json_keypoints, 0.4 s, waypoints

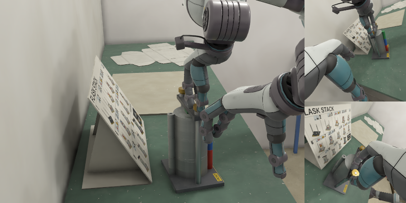R 594 219 244, 0 0 -100, 16 -99 0, 18, tips 22 40 153, 34 77 154, 8 78 154. L 551 501 262, 3 -23 -97, -66 73 -19, 119, tips 22 14 152, 30 -130 154, 6 -130 154. Base. Camera 734 1163 620, -3 -93 -36, -100 4 -4
{"right": {"points": [594.4, 219.2, 363.5, 591.0, 238.1, 243.6, 597.2, 200.8, 243.5], "thumb": [21.6, 39.5, 152.6], "index": [34.0, 77.3, 154.1], "middle": [8.2, 78.1, 153.8]}, "left": {"points": [548.2, 528.7, 378.6, 505.7, 552.1, 248.7, 597.1, 450.7, 274.9], "thumb": [21.5, 13.6, 151.9], "index": [29.9, -129.6, 153.6], "middle": [5.8, -130.1, 154.5]}, "base": [0.0, 0.0, 0.000]}

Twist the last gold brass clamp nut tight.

{"right": {"points": [593.7, 219.7, 364.4, 582.1, 238.7, 244.5, 604.4, 200.9, 244.3], "thumb": [21.6, 35.9, 152.6], "index": [34.2, 81.2, 154.2], "middle": [8.2, 82.1, 153.9]}, "left": {"points": [548.2, 528.3, 378.3, 505.5, 551.9, 248.5, 597.4, 450.8, 274.3]}, "base": [0.1, 0.3, 0.000]}
